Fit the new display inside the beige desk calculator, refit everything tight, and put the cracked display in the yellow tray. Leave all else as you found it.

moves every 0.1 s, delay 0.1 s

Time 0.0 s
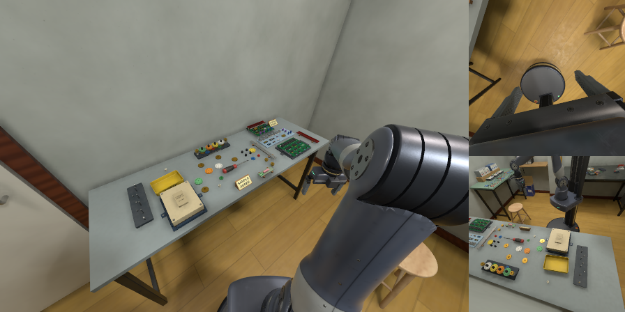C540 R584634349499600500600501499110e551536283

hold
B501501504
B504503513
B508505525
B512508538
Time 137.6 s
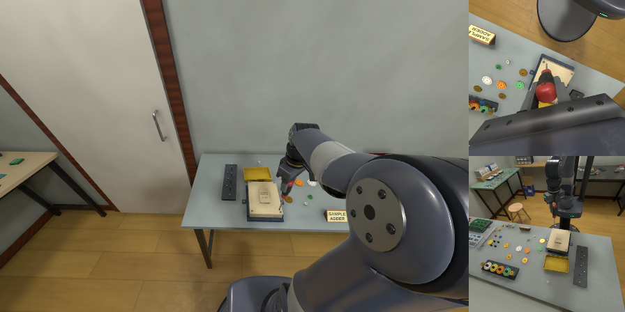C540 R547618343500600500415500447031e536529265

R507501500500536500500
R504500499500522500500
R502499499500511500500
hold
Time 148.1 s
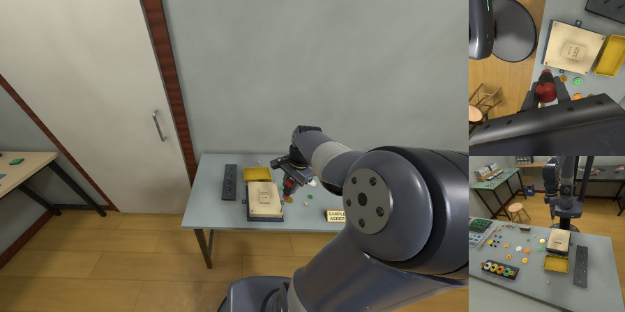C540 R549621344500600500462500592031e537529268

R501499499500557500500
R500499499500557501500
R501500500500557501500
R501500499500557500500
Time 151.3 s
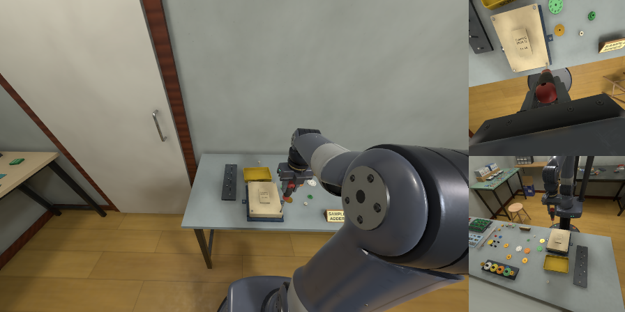C540 R550623344500600500599500516031e537529269

R501504500500442500500
R500504500500442499500
R500504500500442499500
R500504501500442500500
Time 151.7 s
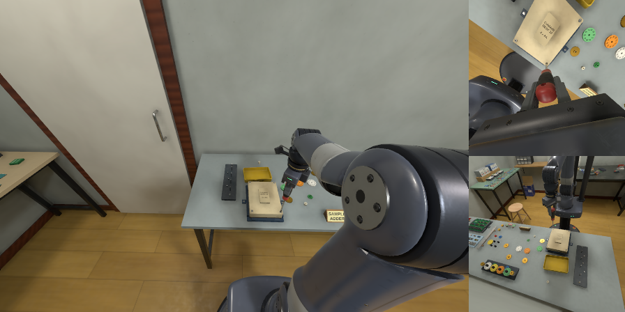C540 R550623344500600500552500586031e537529269

R500504500500443500500
R500504500500442499500
R500504500500442499500
R500504500500442500500
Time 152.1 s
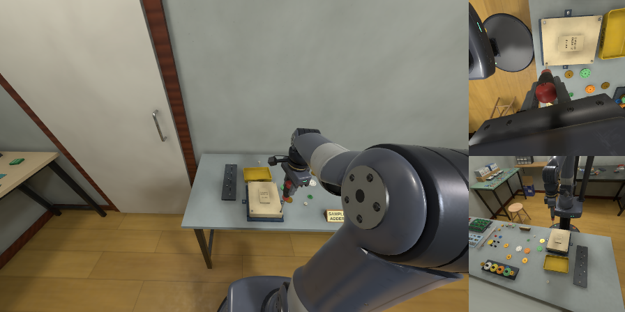C540 R549623344500600500469500595031e537529269

R500504500500442500500
R500504500500446500500
R500504500500465500500
hold
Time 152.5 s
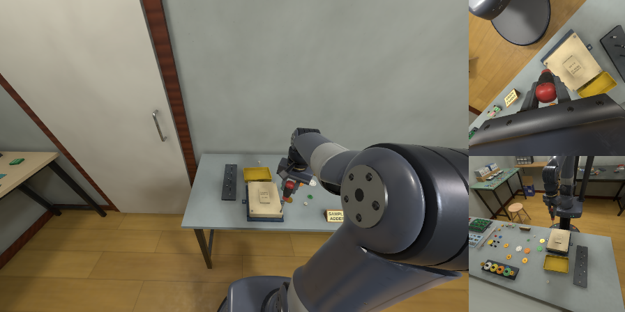C540 R549623344500600500410500544031e537530269

hold
hold
R500498499501504500500
R500493500501510500500
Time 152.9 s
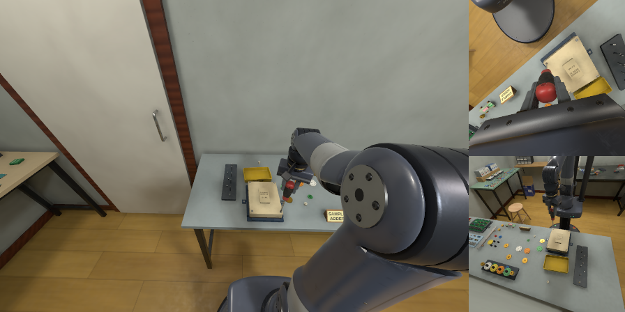C540 R549623344500600500409500541031e537530269

R501493500500518500500
R501496500500527500500
R501498500500540500500
R501499500500550501500
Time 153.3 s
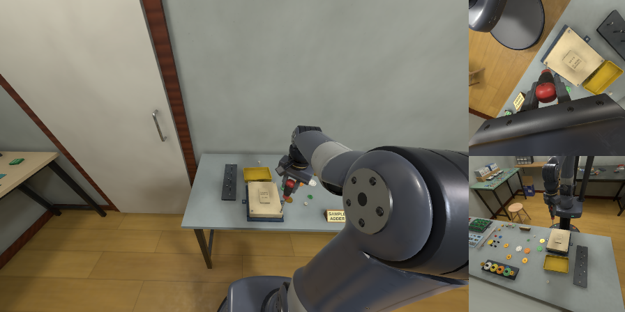C540 R549621344500600500428500569031e537529268

R501500499500556501500
R501500499500557500500
R500499499500557500500
R500499500500558500500
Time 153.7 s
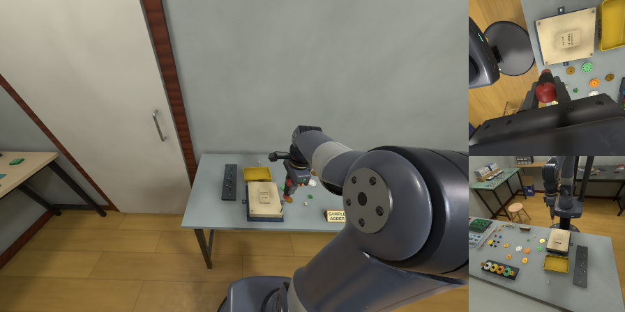C540 R550621344500600500504500600031e537529268

R501500499500557500500
R501500499500557501500
R500499499501557501500
R500499499501556500500
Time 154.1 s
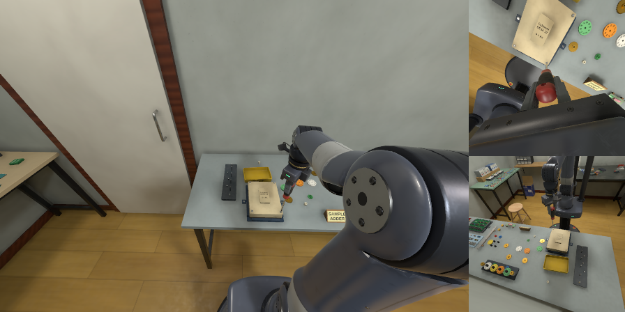C540 R550621344500600500579500561031e537529268

R500500499500557500500
R500500499500557501500
R500500500500557501500
R500499499500558500500
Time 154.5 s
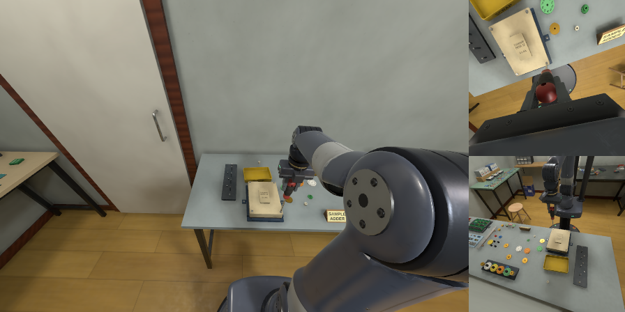C540 R550621344500600500598500479031e537529267

R500499499500557500500
R500500500501557501500
R500500500501558501500
R500499499500557500500
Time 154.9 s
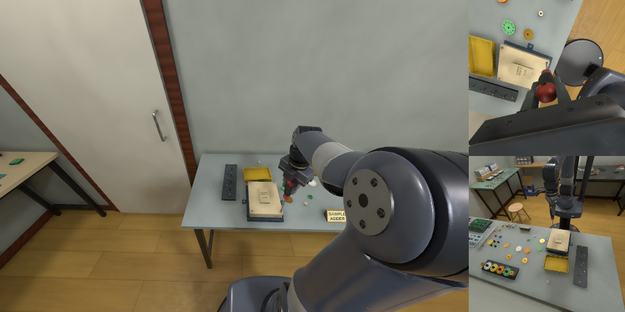C540 R549621344500600500547500412031e537529267

R500499500500557500500
R500500500501555500500
R500502500501541500500
R500503500500525501500
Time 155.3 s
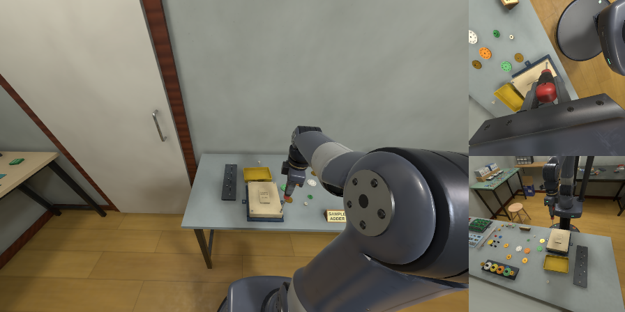C540 R549621344500600500467501406031e537529267

R500506500
R500508500500496500500
R500506499500473499500
R501503499500453500500
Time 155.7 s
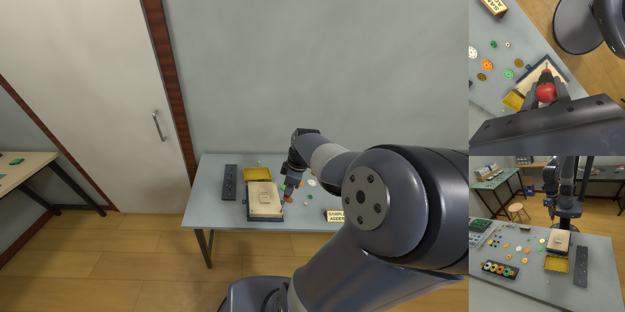C540 R549623344500600500462500408031e537529268

R501504499500444500500
R501504499500442499500
R501504500500442499500
R501504500500442499500
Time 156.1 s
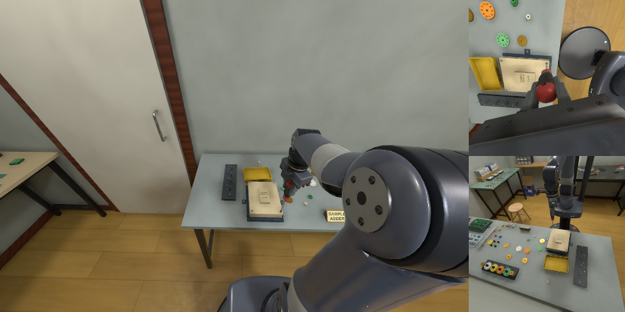C540 R549623344500600501542501409031e537529268

R501504500500442499500
R501504500500442500500
R501504501500443500500
R501504501500442499500
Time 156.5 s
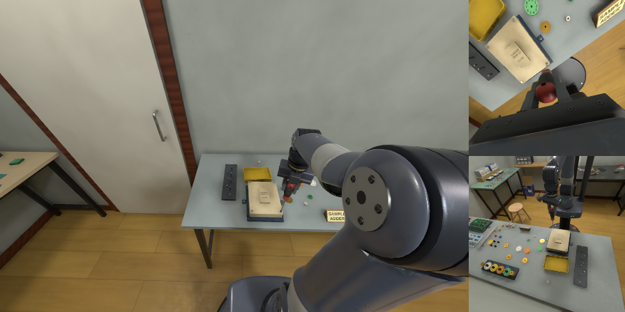C540 R550623344500600500596500473031e537529268

R501504500500442499500
R501504500500442500500
R501504501500442500500
R500504501500442499500
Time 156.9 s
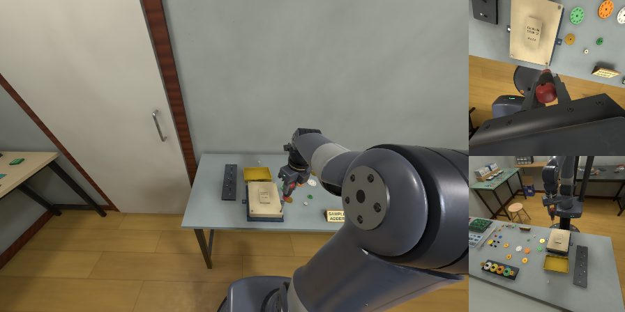C540 R550623344500600500583500556031e537529269

R500504500500443499500
R500504500500442500500
R500504500500442500500
R500504500500442500500
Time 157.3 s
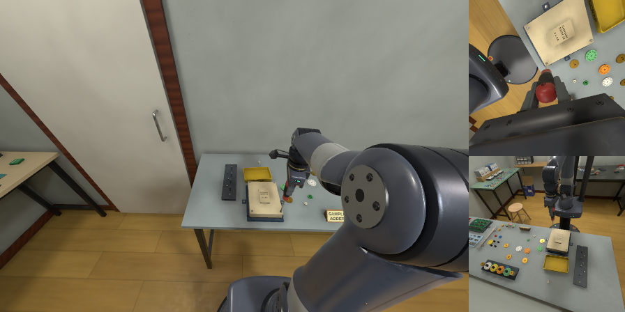C540 R550623344500600500511500599031e537529269

R500504500500443500500
R500504500500443500500
R499504500500442500500
R499504499500446500500
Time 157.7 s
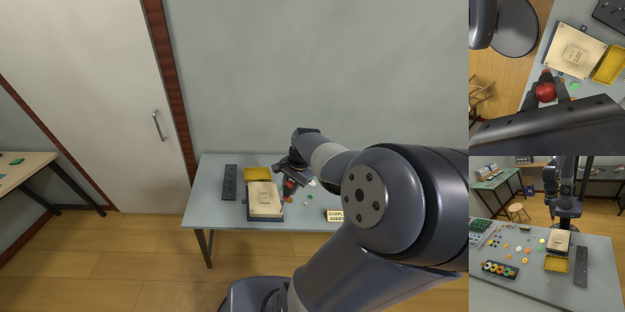C540 R550623344500600500432500573031e537529269

R500504499500466500500
R500504499500487500500
hold
hold
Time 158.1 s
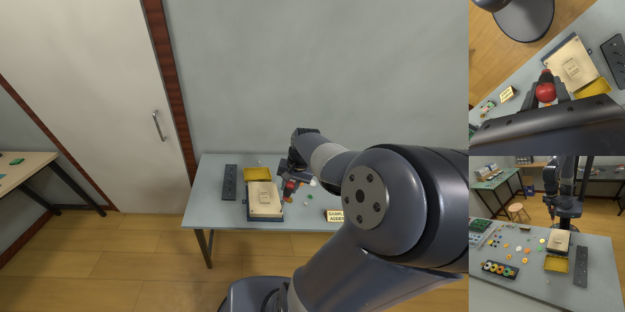C540 R549623344500600500408500540031e537529269

R501498500500505500500
R501493500500511500500
R501493500500518500500
R501496500500526500500
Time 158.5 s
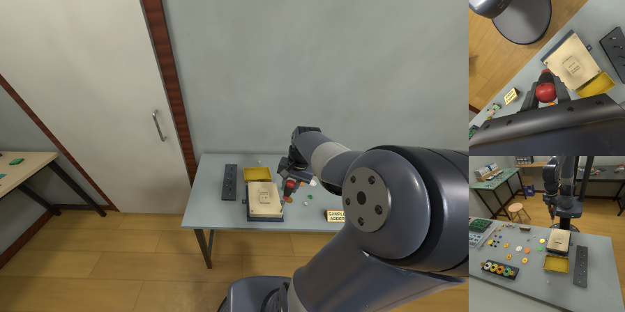C540 R549621344500600500414500550031e537529268

R501498500500539501500
R501499499501551501500
R501500499501556500500
R500500499500556500500
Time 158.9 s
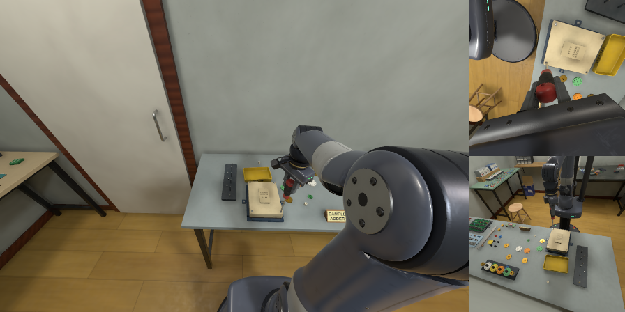C540 R550621344500600501462499593031e537529267

R500500499500556501500
R501499499500557501500
R501499499500557500500
R500500499500557500500
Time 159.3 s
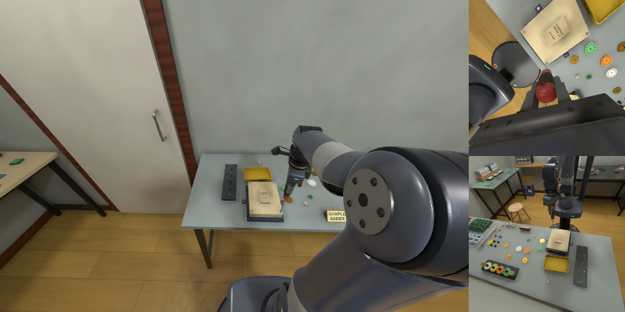C540 R550620344500600500546500589031e537529267

R500500499500557501500
R500499499500558501500
R500499499500558500500
R500500500501557500500
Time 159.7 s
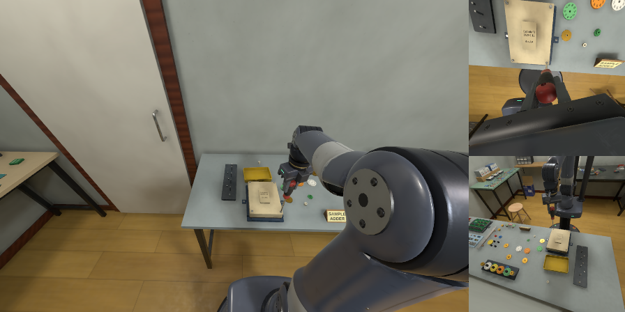C540 R550620344500600500598500522031e537529267

R500500500501557501500
R500499499500557501500
R500499499500557500500
R499500500500557500500
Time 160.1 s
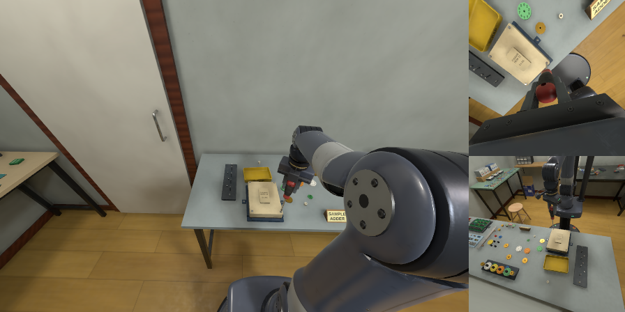C540 R550620344500600500580500440031e537529267

R499500500501557501500
R500499500501558501500
R500499500500558500500
R500500500500555500500
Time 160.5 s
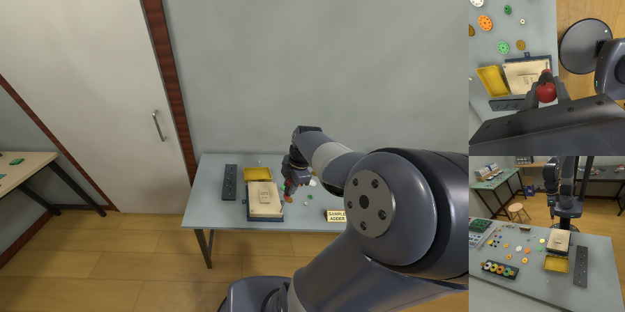C540 R549620344500600500505500400031e537529267

R500502500500541500500
R500503500500525501500
R500506500
R501508500500495500500
